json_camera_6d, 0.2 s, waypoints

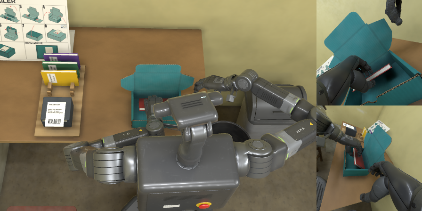R 197 -32 1714, -23 56 80, -85 -52 12, 72, tips 15 3 125, 21 90 126, 4 90 126, -13 91 122, -27 91 109. L -7 5 1771, -6 4 100, 0 100 -4, 19, tips 15 -27 124, 22 -61 126, 4 -61 126, -12 -60 122, -28 -59 109. Base. Camera 2420, 5 -49 -87
{"right": {"position": [0.197, -0.032, 1.714], "rotation": [-0.478, 0.649, -0.591, -0.848, -0.516, 0.119], "gripper": 0.072, "thumb": [0.015, 0.003, 0.125], "index": [0.021, 0.090, 0.126], "middle": [0.004, 0.090, 0.126], "ring": [-0.013, 0.091, 0.122], "little": [-0.027, 0.091, 0.109]}, "left": {"position": [-0.007, 0.005, 1.771], "rotation": [0.998, -0.003, 0.061, 0.005, 0.999, -0.035], "gripper": 0.019, "thumb": [0.015, -0.027, 0.124], "index": [0.022, -0.061, 0.126], "middle": [0.004, -0.061, 0.126], "ring": [-0.012, -0.060, 0.122], "little": [-0.028, -0.059, 0.109]}, "base": [0.000, 0.000, 0.000]}

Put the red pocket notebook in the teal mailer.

{"right": {"position": [0.197, -0.032, 1.714], "rotation": [-0.478, 0.650, -0.591, -0.848, -0.516, 0.119], "gripper": 0.072, "thumb": [0.015, 0.003, 0.125], "index": [0.021, 0.091, 0.126], "middle": [0.004, 0.090, 0.126], "ring": [-0.013, 0.091, 0.122], "little": [-0.027, 0.092, 0.108]}, "left": {"position": [-0.007, 0.019, 1.775], "rotation": [0.998, -0.003, 0.060, 0.014, 0.983, -0.183], "gripper": 0.043, "thumb": [0.015, -0.014, 0.123], "index": [0.022, -0.073, 0.126], "middle": [0.004, -0.072, 0.125], "ring": [-0.012, -0.069, 0.122], "little": [-0.027, -0.073, 0.109]}, "base": [0.000, 0.000, 0.000]}
